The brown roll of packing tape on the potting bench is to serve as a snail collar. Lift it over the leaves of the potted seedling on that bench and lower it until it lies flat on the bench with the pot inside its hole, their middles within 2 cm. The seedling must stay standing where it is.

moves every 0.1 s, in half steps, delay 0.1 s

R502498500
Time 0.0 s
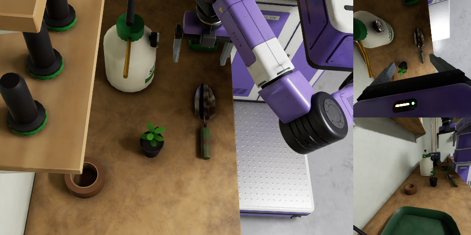C562 R535714402500600500600500498110e584673339

R496502493502496500500
R487506478506490501500
R471514458510482500500
R457522439514476501500
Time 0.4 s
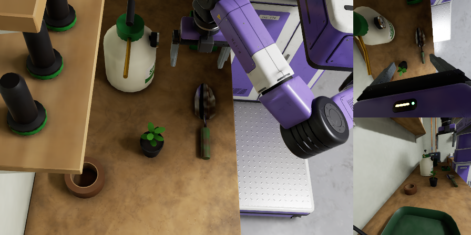C562 R531716397500600504600500506110e585675335

R448530424518470502500
R439534416521466505500
R434534411521462507500
R435532409521462507500
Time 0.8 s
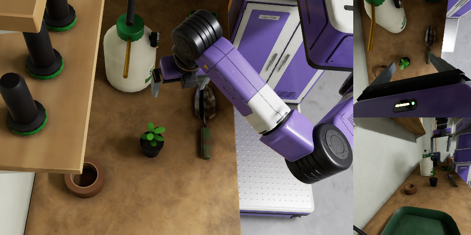C562 R518723379494598519595500531110e590685325

R434532411521464509500
R433534409518462512500
R431538410517462514500
R432544414517462514500
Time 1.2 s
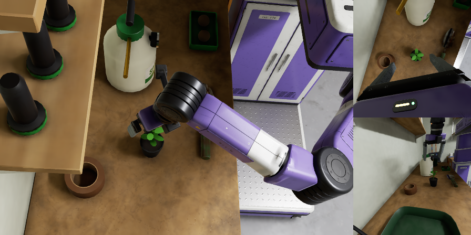C562 R503732359480593530582499557110e594695317

R432554421517462516500
R434566429516462518500
R438580440514462518500
R441590453512462519500
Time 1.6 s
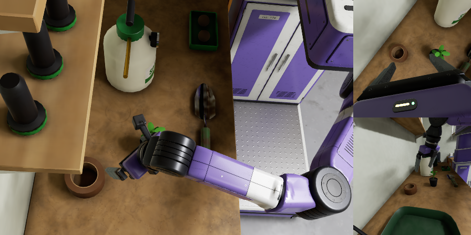C562 R488747342461586533563499578110e597709312

R450594468510464519500
R459594482510466519500
R470582495507474516500e520574492
R481562502504486511500e511554498
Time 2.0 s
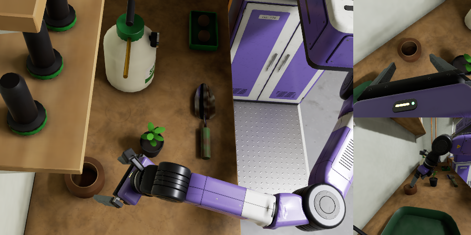C562 R479768337443578527542499591110e601725310

R490540506e500526502
R495522503e497516503
R499508504
hold
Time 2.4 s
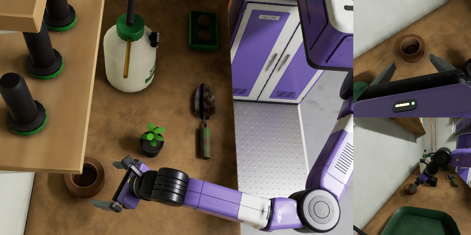C562 R477774337441576526540500592110e602730310

hold
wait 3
R501494502
hold
hold
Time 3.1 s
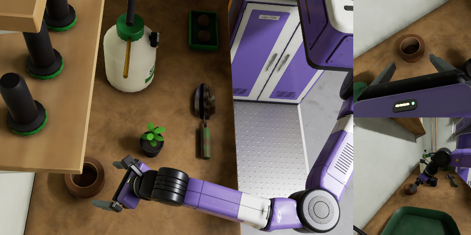C562 R477774338441576526540500592110e602730310

R501498502
R492504506
R481514512
R467524519
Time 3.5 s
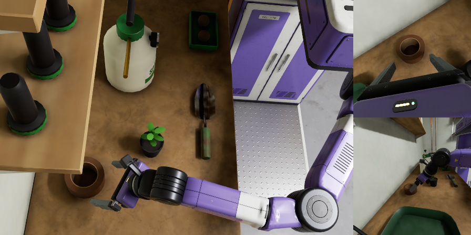C562 R475776339441576526540500591110e599730312

R460528522
R458526523
R463518520
R467512517
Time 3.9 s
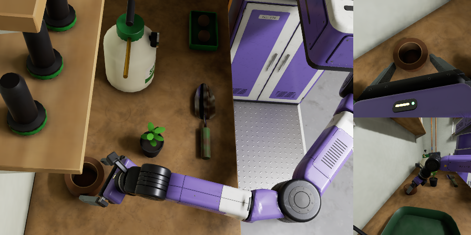C562 R466782343441577526540499591110e591732318

R472508514
R479504510
R488502506
hold
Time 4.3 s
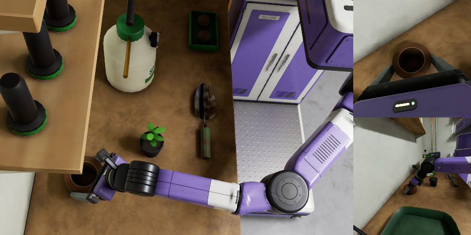C562 R461784345441576526540500591110e586733323

hold
R502496500
hold
R502496500500500500479
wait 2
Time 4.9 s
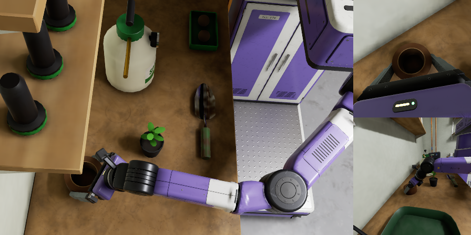C562 R461784345441576526540500591109e586733323

hold
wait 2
R501480502
R505462503
R511442507
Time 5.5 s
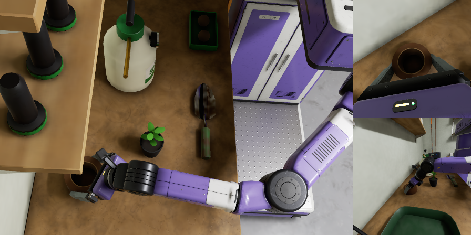C562 R461782346441577526540500591109e586731322

R519428508
R527416517
R538410521
R547410525500500500500
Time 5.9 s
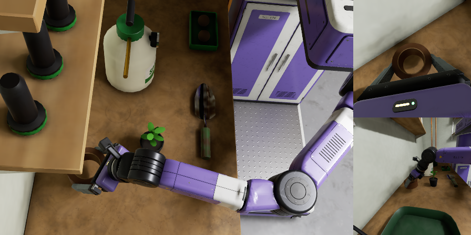C562 R465766348441576526540500592109e590722317

R556416532
R565428538
R571436539
R576444542
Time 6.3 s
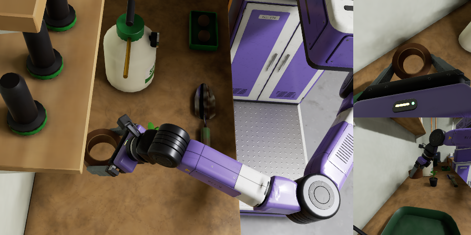C562 R478750355441576525540500592109e599713311

R580454545500500500500
R582468546e544480477
R582478546e542492479
R573492541502500499500e535498483
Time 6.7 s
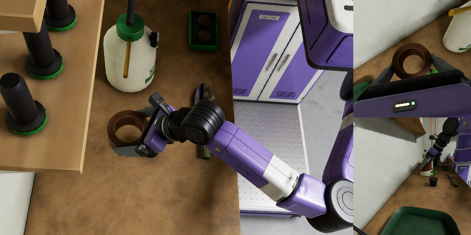C562 R495741364440576525539501592109e609708306

R558508534e530500486
R540516522e521506490
R525520514
R513518507
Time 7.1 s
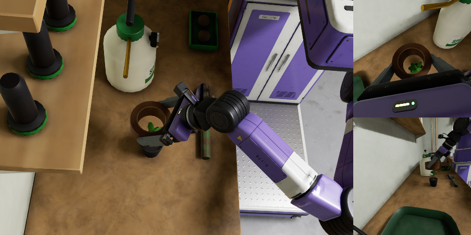C562 R506744371441577525539500592109e614709303

R505510503
R501502502
hold
hold
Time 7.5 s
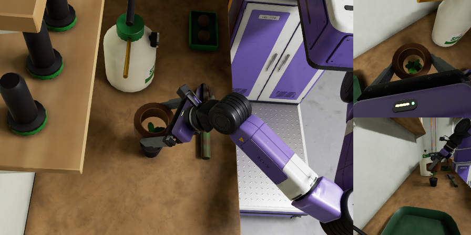C562 R507746371441577525539500592109e614710303

hold
R501506502
R503514503
R501516502
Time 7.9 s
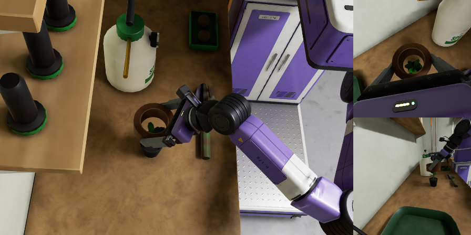C562 R507748371441577526539500592109e614711303

R502516500
R502516500
R502516500
R502516500
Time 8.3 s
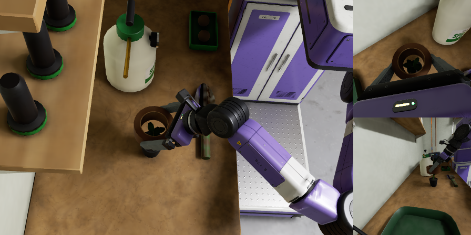C562 R507753371441577526539500592109e615714303

R502516500
R501516502
R501516502
R502518500
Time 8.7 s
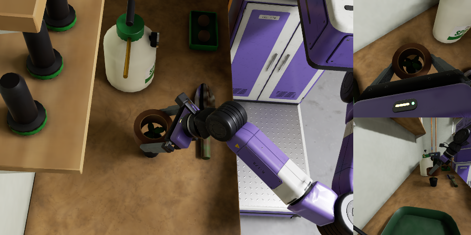C562 R507757371441577525539500592109e615716303

R502520500
R500522500
R500526500
R502530500
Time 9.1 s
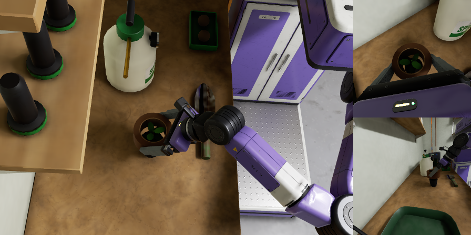C562 R507763371441577526539500592109e615720303

R502528500
R500526500
R500526500
R502526500
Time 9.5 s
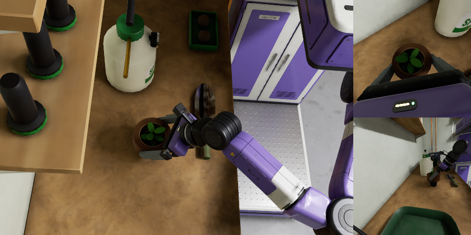C562 R507770371441577526539499592109e615724303

R502528500
R502530500
R502532500
R502534500
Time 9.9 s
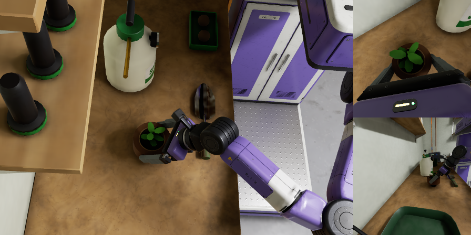C562 R507778371441577525539500592109e616729303

R500532502
R501524502
R502512500
R502502500
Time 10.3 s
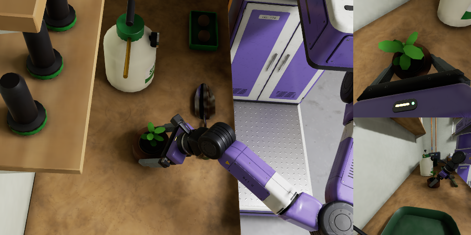C562 R507784371441577525539500592109e616733304

hold
hold
R502498500500500500510
hold
hold
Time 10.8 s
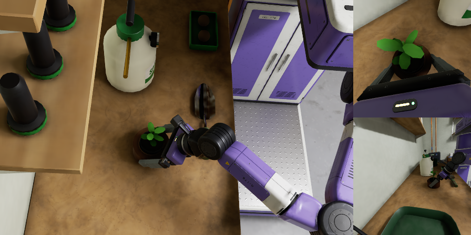C562 R507784371441577526539500592110e617733304

hold
R504498501
R506498499
R513492497
R518480494
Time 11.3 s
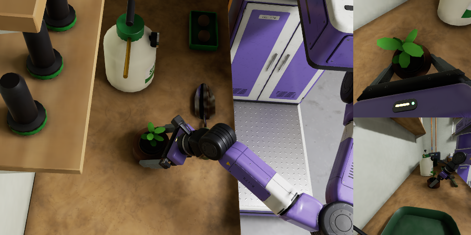C562 R508784371441577526539500592110e618733303

R525468489
R534456487
R543444483
R550434481
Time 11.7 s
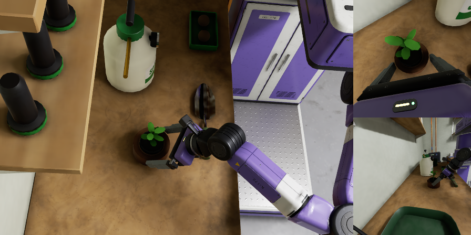C562 R515776368441577525539500592110e625728300

R550432481
R548436480
R539446484
R529460488
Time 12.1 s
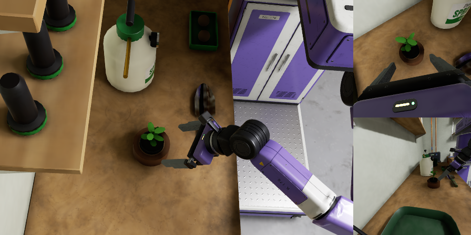C562 R525762363441576525539500592110e635720297

R522472493
R513482495500500500500
R504490499
hold
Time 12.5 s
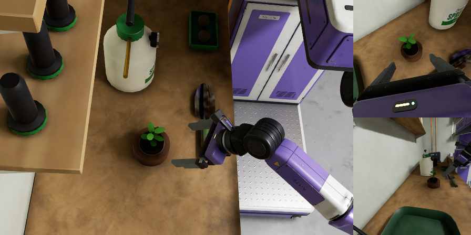C562 R529757362441576525539500592110e639717297

hold
hold
R502498500
hold
hold
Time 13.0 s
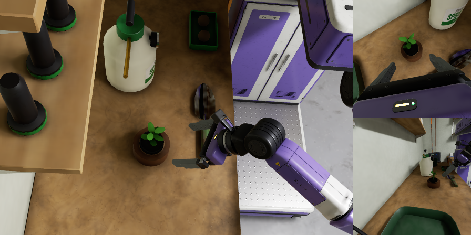C562 R529757362441577525539500592110e639717297

hold
hold
hold
hold
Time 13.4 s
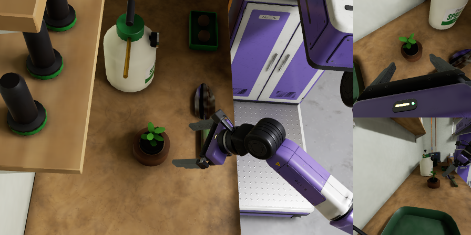C562 R529757362441577525539500592110e639717297

hold
hold
hold
hold
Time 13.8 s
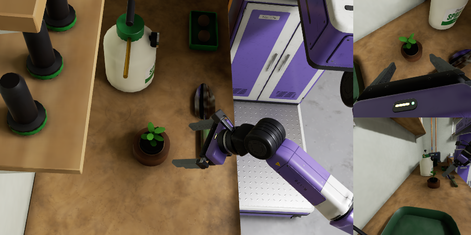C562 R529757362441577525539500592110e639717297

done
